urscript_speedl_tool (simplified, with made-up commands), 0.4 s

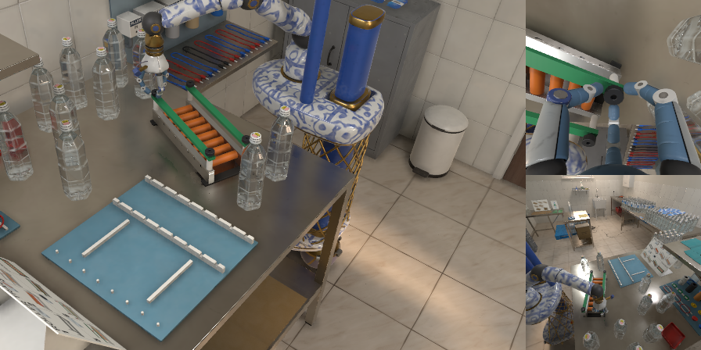R -278 1065 1618, -1 100 -1, -48 1 88, 35, tips 0 -25 145, 22 13 146, -22 14 146. Base. Camera 1200, 6 66 75, 100 -9 0

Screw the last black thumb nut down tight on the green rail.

speedl(in_tool([0.001, 0.000, 0.000, 0.00, -0.02, -2.12]), a=5)
rq_move(186)
set_thumb([0.000, -0.002, 0.002])
set_index([0.004, 0.001, 0.003])
set_middle([-0.002, 0.000, 0.002])
set_base([0.000, 0.000, 0.000])
